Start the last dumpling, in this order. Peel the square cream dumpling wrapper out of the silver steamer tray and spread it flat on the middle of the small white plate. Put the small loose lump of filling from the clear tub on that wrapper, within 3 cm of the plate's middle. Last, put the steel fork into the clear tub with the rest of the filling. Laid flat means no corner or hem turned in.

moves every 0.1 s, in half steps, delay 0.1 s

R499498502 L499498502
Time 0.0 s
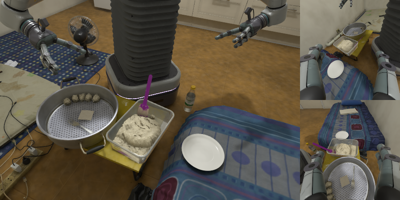C543 R433598397579550466463497407126t500425646i512574647m488574647e406551510 L590594444414542472483528594126t500575645i512426647m488426647e618544551

R498508506498500509500t500505500i500495500m500495500
R496524512497498520500
R494534515497498530500t500504500i500496500m500496500
R491542518498498536500t500504500i500496500m500496500
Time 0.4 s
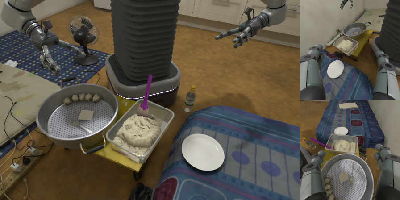C543 R432603399572561466464491407121t500430646i512568647m488568647e406550513 L589594444414542472483528594126t500575645i512426647m488426647e618544551

R493544520497498538500i500496500m500496500
R492546521497498538500t500503500i500496500m500496500
R493546520497498538500t500503500i500496500m500496500
R493548520496498539500i500496500m500496500
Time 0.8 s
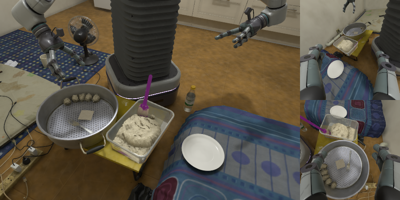C543 R430615404553578466471479407112t500434646i512563647m488563647e406549517 L589594444414542472483528594126t500575645i512426647m488426647e618544551

R493546520497498538500t500503499i500497499m500497499
R492546521497498538500t500503499i500497499m500497499
R493548520496498539500t500503500i500496500m500496500
R493546520497498538500t500503500i500495500m500495500
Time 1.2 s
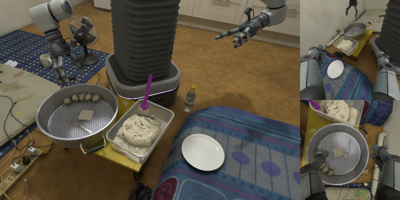C543 R428626408529589465480470407104t500438645i512559646m488559646e410550521 L589594444414542472483528594126t500575645i512426647m488426647e618544551

R493546520497498538500t500504500i500495500m500495500
R493546520497498538500t500504500i500495500m500495500
R494542518497498535500t500504500i500495500m500495500
R496532515497498528500t500503500i500495500m500495500
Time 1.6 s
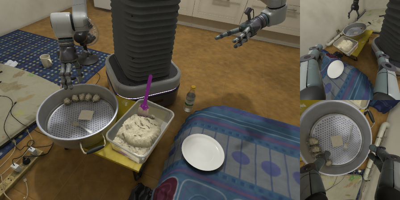C543 R426636412504593464491464407093t500443645i512553646m488553646e418552524 L589594444414542472483528594126t500575645i512426647m488426647e618544551

R498518509498500516500t500504500i500495500m500495500
R498508503t500504500i500495500m500495500
R497502500499500502500t500504500i500495500m500495500
R497498500t500504500i500495500m500495500
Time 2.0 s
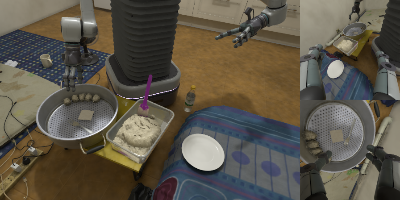C543 R425639413498593463494463407083t500447645i512547646m488547646e421553524 L590594444414542472483528594126t500575645i512426647m488426647e618544551

Rt500504500i500495500m500495500
Rt500504500i500495500m500495500
Rt500504500i500495500m500495500
R499496502t500504500i500495500m500495500
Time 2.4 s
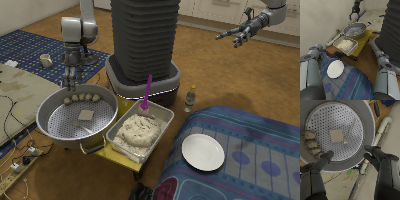C543 R425639413497593463494463407072t500452645i512541646m488541646e421553524 L590594444414542472483528594126t500575645i512426647m488426647e618544551

Rt500504500i500495500m500495500
R499496502t500504500i500495500m500495500
Rt500505500i500495500m500495500
Rt500505500i500495500m500495500
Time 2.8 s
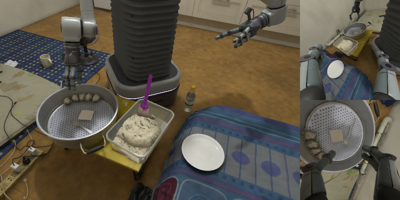C543 R425639413498593463494463407061t500457645i512535646m488535646e421553524 L590594444414542472483528594126t500575645i512426647m488426647e618544551

Rt500505500i500495500m500495500
Rt500505500i500495500m500495500
R499506502t500505500i500495500m500495500e508508499 L499504502
R498520503502500501500t500505500i500495500m500495500e511520498 L499518502e497526498
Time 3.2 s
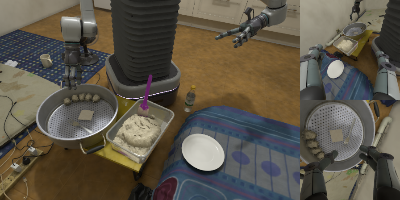C543 R425639413498593463494463407050t500463645i512530647m488530647e421553525 L589595444414542472483528594126t500575645i512426647m488426647e618544551

R499532504t500505500i500495500m500495500e507534498 L499534502502500501500e496544499
R499544504t500505500i500495500m500495500e506542499 L499546502e498556499
R498552503t500505500i500495500m500495500e505544496 L500550503e500556500
R499548502500500500500t500505500i500495500m500495500e505544496 L498548503500500500500e500554500
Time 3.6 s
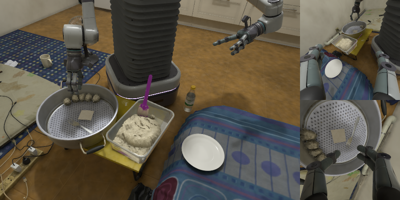C543 R425648414497593464494464407039t500468645i512524647m488524647e423559524 L589604444413541472483527595126t500575645i512426647m488426647e617552551

R499544502t500505500i500495500m500495500e504542495 L499544502e503552500
R499540502t500505500i500495500m500495500e502542497 L499540502e506550499
R499538502t500505500i500495500m500495500e502542497 L499538502e507550500
R500536500t500505500i500495500m500495500e502540497 L500536500e509548502
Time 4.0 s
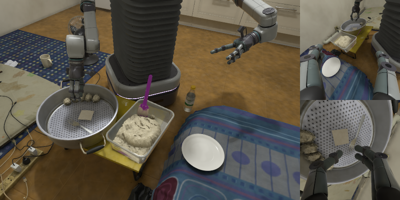C543 R425660414497593464494464407026t500475645i512518647m488518647e423570524 L589616444413541472483527595126t500575645i512426647m488426647e618566552

R500536500t500505500i500495500m500495500e502540497 L499534502e507548500
R500534500t500505500i500495500m500495500e502540497 L500532500e507548500
R500536500t500505500i500495500m500495500e502540497 L500534500e508548499
R500534497t500505500i500495500m500495500e501540496 L500532500e510546500
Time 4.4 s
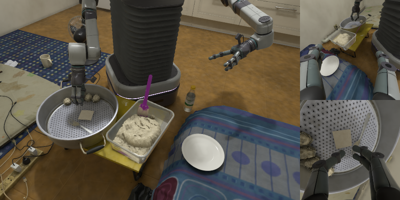C543 R425668414497593464494464407014t500481645i512512647m488512647e424579524 L589624444413541472483527595126t500575645i512426647m488426647e620577552

R500530497498500499500t500505500i500495500m500495500e500538497 L500528500e509546502
R501520496t500505500i500495500m500495500e500536500 L498516499498500499500e512544504
R502504494498500499500t500505500i500495500m500495500e500522500 L500500497e509524502
R502496497498500499500t500505500 L500494500
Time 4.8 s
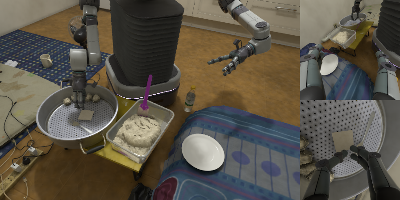C543 R425673413497593464494463407002t500487645i512506647m488506647e424586524 L590629444414542472483528595126t500575645i512426647m488426647e623585554

R500494500t500505500 L499492502497500500500
Rt500505500
Rt500501500i500499500m500499500
Rt500503498i500496498m500496498
